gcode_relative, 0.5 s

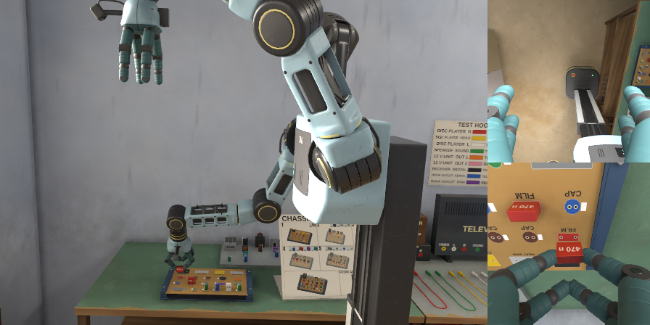R 460 -444 84, -1 -41 -91, 100 -2 0, 19, tips 18 -17 129, 19 19 131, -19 5 126, -19 -5 126. L 460 181 730, 0 0 -100, 0 -100 0, 112, tips 19 66 131, 19 -66 131, -19 -66 131, -19 66 131. Base. Camera 296 959 702, -4 -99 -17, -100 3 3

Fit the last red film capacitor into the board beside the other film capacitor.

T1 G91 G1 X-1.2 Y-6.3 Z-3.9 A-0.2 B-0.6 C0.0 S4.5
T1 M100 (index) 0.0 0.0 -2.0
T2 G91 G1 X-0.3 Y-0.1 Z0.1
